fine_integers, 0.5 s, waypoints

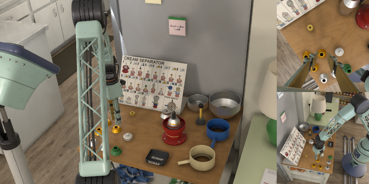R 749 -39 826, -1 -1 -100, -92 -39 2, 46. Base. Camera -825 -172 1992, 84 0 -54, -6 -100 -8
74950,-3942,82590,26018,-17311,-65,4588,0,0,0

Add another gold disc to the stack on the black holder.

75167,-3245,78215,26186,-17377,-4,4587,1,8,-1
